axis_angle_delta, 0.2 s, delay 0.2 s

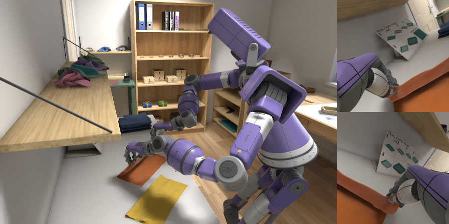R 523 -63 891, 41 2 -91, 89 -23 39, 0, tips 14 46 125, 22 51 126, 4 50 126, -12 46 122. L 583 137 891, 32 -23 -92, -87 31 -39, 0, tips 10 -40 124, 21 -44 123, 3 -49 126, -13 -47 122. Base. Camera 324 1064 1460, 10 -94 -33, -99 -12 2

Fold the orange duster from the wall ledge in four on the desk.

right position: -2.7 0.8 -2.1; rotation: -0.27 -0.96 0.00 7.1; gripper: 0.0; thumb: 0.5 3.6 -1.9; index: -0.3 -2.4 -1.2; middle: 0.1 -1.2 -0.7; ring: 0.0 0.1 0.0
left position: -2.7 0.8 -2.1; rotation: -0.28 -0.96 -0.05 7.2; thumb: 0.9 -3.6 -1.9; index: -0.3 1.6 -0.9; middle: 0.2 1.3 -0.6; ring: 0.0 0.0 0.0
